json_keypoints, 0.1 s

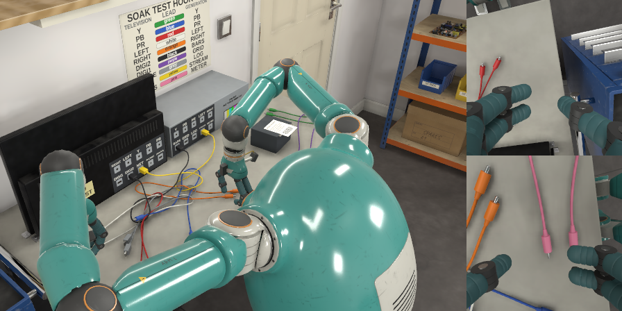R 314 -80 923, 1 2 -100, -98 19 -1, 53, tips 0 -41 141, 12 28 131, -12 30 132. L 343 394 1069, 12 -4 -99, 25 97 -1, 26, tips 0 22 146, 12 -21 147, -12 -21 147. Base. Camera -326 709 1785, 52 -64 -57, -77 -63 1
{"right": {"points": [312.8, -82.5, 1043.4, 349.8, -87.2, 923.6, 278.0, -73.1, 923.2], "thumb": [0.0, -41.2, 140.9], "index": [11.5, 28.3, 131.0], "middle": [-11.5, 29.9, 131.8]}, "left": {"points": [328.9, 398.6, 1187.6, 348.6, 416.3, 1068.3, 337.3, 371.4, 1068.7], "thumb": [0.0, 22.4, 145.5], "index": [11.5, -21.0, 146.7], "middle": [-11.5, -21.1, 146.6]}, "base": [0.0, 0.0, 0.000]}

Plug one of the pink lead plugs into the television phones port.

{"right": {"points": [309.6, -82.7, 1016.6, 338.7, -84.9, 896.7, 282.2, -78.5, 896.4], "thumb": [0.0, -30.2, 129.9], "index": [11.5, 22.8, 130.6], "middle": [-11.5, 22.5, 131.0]}, "left": {"points": [328.9, 398.6, 1187.7, 348.6, 416.3, 1068.4, 337.3, 371.6, 1068.9], "thumb": [0.0, 22.3, 145.5], "index": [11.5, -20.9, 146.7], "middle": [-11.5, -21.5, 146.8]}, "base": [0.1, 0.0, 0.000]}
